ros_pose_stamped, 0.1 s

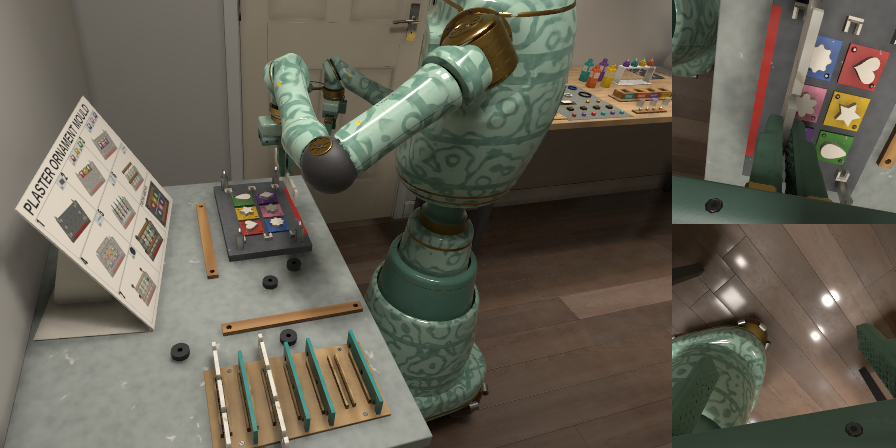R 356 -384 -10, 0 0 -100, 0 -100 0, 110. L 391 155 139, -1 1 -100, 91 42 -1, 5. Base. Camera 201 1098 679, 6 -82 -58, -99 -13 8
right_pose: {position: {x: 0.3558, y: -0.3843, z: -0.0096}, orientation: {x: 1.000, y: 0.000, z: -0.001, w: 0.000}}
right_gripper: {position: 0.1100}
left_pose: {position: {x: 0.3912, y: 0.1548, z: 0.1388}, orientation: {x: -0.537, y: -0.844, z: 0.001, w: 0.008}}
left_gripper: {position: 0.0048}
base: {forward: 0.0000, left: 0.0000, turn_left: 0.000}

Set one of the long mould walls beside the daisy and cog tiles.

right_pose: {position: {x: 0.3554, y: -0.3839, z: -0.0094}, orientation: {x: 1.000, y: 0.000, z: 0.000, w: 0.000}}
left_pose: {position: {x: 0.3951, y: 0.1443, z: 0.0954}, orientation: {x: -0.536, y: -0.844, z: 0.002, w: 0.002}}
left_gripper: {position: 0.0000}
base: {forward: 0.0000, left: -0.0001, turn_left: 0.000}
